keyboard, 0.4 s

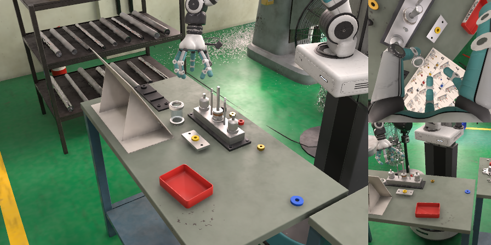R 7 634 1331, -10 93 -36, -96 -19 -22, 70, tips 0 -43 147, 112 -36 129, 25 35 146, -25 35 147, -112 -36 129. Base. Camera 857, -2 54 84, 100 3 0

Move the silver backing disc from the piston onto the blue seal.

> d76 r3 s29 k15 e8 l1
